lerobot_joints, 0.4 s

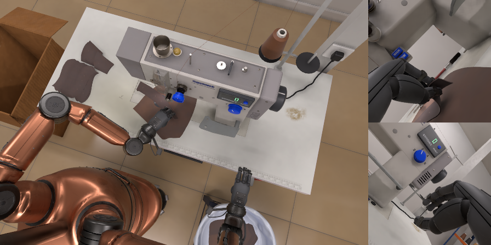R joints 82 35 8 113 -81 -76 10, 344 -525 874, 77 1 -64, 64 1 77, 22, tips 13 22 105, 18 57 105, 3 56 105, -11 57 102. L joints 4 97 44 101 -8 -79 -68, 503 -211 791, 64 -27 -72, -67 27 -69, 0, tips 15 -33 105, 18 -43 106, 4 -33 103, -11 -38 102. Torso joints 48. Camera 226 -362 1801, 25 9 -97, 31 -95 -1
{"right_j1.pos": 81.9, "right_j2.pos": 35.2, "right_j3.pos": 8.3, "right_j4.pos": 113.4, "right_j5.pos": -80.6, "right_j6.pos": -75.9, "right_j7.pos": 10.0, "right_grip.pos": 28, "right_thumb_x.pos": 13.1, "right_thumb_y.pos": 21.7, "right_thumb_z.pos": 104.6, "right_index_x.pos": 17.7, "right_index_y.pos": 56.8, "right_index_z.pos": 105.0, "right_middle_x.pos": 3.3, "right_middle_y.pos": 56.4, "right_middle_z.pos": 104.9, "right_ring_x.pos": -10.7, "right_ring_y.pos": 57.2, "right_ring_z.pos": 102.3, "left_j1.pos": 4.4, "left_j2.pos": 96.7, "left_j3.pos": 44.4, "left_j4.pos": 101.2, "left_j5.pos": -8.5, "left_j6.pos": -78.5, "left_j7.pos": -67.7, "left_grip.pos": 0, "left_thumb_x.pos": 14.6, "left_thumb_y.pos": -33.2, "left_thumb_z.pos": 104.6, "left_index_x.pos": 18.0, "left_index_y.pos": -43.0, "left_index_z.pos": 105.8, "left_middle_x.pos": 4.0, "left_middle_y.pos": -33.5, "left_middle_z.pos": 103.0, "left_ring_x.pos": -10.6, "left_ring_y.pos": -38.0, "left_ring_z.pos": 102.2, "t1.pos": 47.9}

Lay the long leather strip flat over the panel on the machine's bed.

{"right_j1.pos": 83.0, "right_j2.pos": 35.1, "right_j3.pos": 9.7, "right_j4.pos": 113.5, "right_j5.pos": -81.1, "right_j6.pos": -75.2, "right_j7.pos": 10.0, "right_grip.pos": 27, "right_thumb_x.pos": 12.9, "right_thumb_y.pos": 21.4, "right_thumb_z.pos": 104.7, "right_index_x.pos": 17.7, "right_index_y.pos": 56.8, "right_index_z.pos": 104.8, "right_middle_x.pos": 3.1, "right_middle_y.pos": 57.2, "right_middle_z.pos": 105.0, "right_ring_x.pos": -10.4, "right_ring_y.pos": 57.1, "right_ring_z.pos": 102.3, "left_j1.pos": -3.7, "left_j2.pos": 101.7, "left_j3.pos": 47.7, "left_j4.pos": 90.1, "left_j5.pos": -3.8, "left_j6.pos": -78.7, "left_j7.pos": -69.5, "left_grip.pos": 1, "left_thumb_x.pos": 19.7, "left_thumb_y.pos": -75.0, "left_thumb_z.pos": 74.6, "left_index_x.pos": 14.6, "left_index_y.pos": -15.3, "left_index_z.pos": 89.2, "left_middle_x.pos": 4.8, "left_middle_y.pos": -24.9, "left_middle_z.pos": 97.1, "left_ring_x.pos": -10.6, "left_ring_y.pos": -38.1, "left_ring_z.pos": 102.3, "t1.pos": 46.8}
